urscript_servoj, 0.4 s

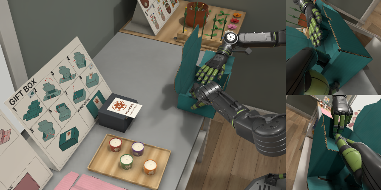R joints 37 30 -41 67 106 -62 -72, 513 -107 8, -3 44 -90, 28 87 41, 25, tips 51 105 74, 26 141 101, 4 150 106, -17 145 98, -40 123 85. L joints 68 40 -90 87 93 -31 -62, 548 96 43, 42 -5 -90, 0 100 -6, 13, tips 12 -36 123, 24 -64 124, 6 -64 125, -10 -43 56, -22 -42 51. Torso joints 457. Base. Camera 364 1099 948, 29 -70 -65, -92 -39 1
servoj([0.6497, 0.5288, -0.7174, 1.1664, 1.8487, -1.0870, -1.2517]) # right
rq_move(188) # right
set_thumb([0.051, 0.105, 0.074]) # right
set_index([0.026, 0.141, 0.101]) # right
set_middle([0.004, 0.150, 0.106]) # right
set_ring([-0.017, 0.145, 0.098]) # right
set_little([-0.040, 0.123, 0.085]) # right
servoj([1.1869, 0.7063, -1.5636, 1.5196, 1.6245, -0.5431, -1.0840]) # left
rq_move(220) # left
set_thumb([0.012, -0.036, 0.123]) # left
set_index([0.024, -0.064, 0.124]) # left
set_middle([0.006, -0.064, 0.125]) # left
set_ring([-0.010, -0.043, 0.056]) # left
set_little([-0.022, -0.042, 0.051]) # left
set_torso([0.457])
set_base([0.000, 0.000, 0.0000])

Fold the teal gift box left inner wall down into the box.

servoj([0.6500, 0.5276, -0.7200, 1.1638, 1.8467, -1.0881, -1.2497]) # right
set_thumb([0.051, 0.105, 0.075]) # right
set_index([0.027, 0.143, 0.097]) # right
set_middle([0.004, 0.153, 0.102]) # right
set_ring([-0.018, 0.145, 0.097]) # right
set_little([-0.039, 0.123, 0.085]) # right
servoj([1.0265, 0.7417, -1.3858, 1.4714, 1.9114, -0.5279, -1.4188]) # left
rq_move(255) # left
set_thumb([0.015, -0.051, 0.117]) # left
set_index([0.023, -0.057, 0.122]) # left
set_middle([0.006, -0.053, 0.120]) # left
set_base([0.000, 0.000, -0.0003])
